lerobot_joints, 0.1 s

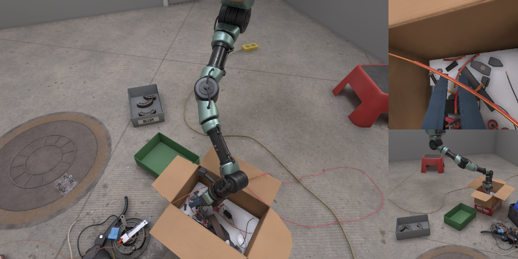R joints -41 64 -100 48 49 -83 -11, 369 417 162, 47 -22 -86, -84 -41 -36, 14. Torso joints 14. Camera 471 693 967, -22 -59 -77, -94 35 0
{"j1.pos": -40.8, "j2.pos": 64.1, "j3.pos": -99.7, "j4.pos": 47.8, "j5.pos": 48.8, "j6.pos": -83.1, "j7.pos": -10.5, "grip.pos": 17, "t1.pos": 13.9}

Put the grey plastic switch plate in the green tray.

{"j1.pos": -38.6, "j2.pos": 64.1, "j3.pos": -97.6, "j4.pos": 48.5, "j5.pos": 50.9, "j6.pos": -81.1, "j7.pos": -14.2, "grip.pos": 16, "t1.pos": 13.9}
